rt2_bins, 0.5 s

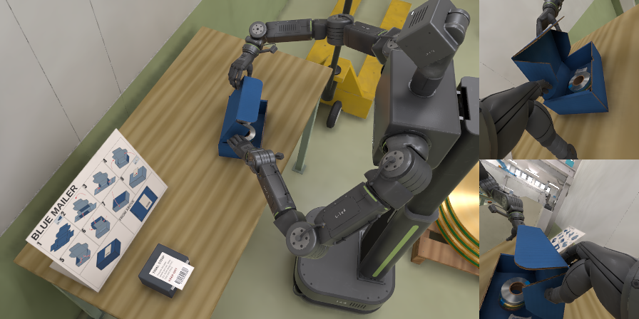R 561 -251 184, -8 52 -85, 50 76 42, 46, tips 11 10 104, 17 69 105, 3 67 105, -10 63 102, -23 65 92. L 501 -4 92, 13 -16 -98, -61 76 -20, 81, tips 13 31 89, 18 -110 89, 3 -110 91, -11 -111 88, -26 -105 70. Base. Camera 361 818 1328, 11 -54 -83, -98 -20 1

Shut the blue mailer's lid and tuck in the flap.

0 127 128 128 129 126 127 119 127 125 128 128 130 129 128 128 128 128 128 128 128 128 128 128 128 128 128 128 128 0 128 128 128 127 128 128 128 128 128 128 128 128 128 128 128 128 128 128
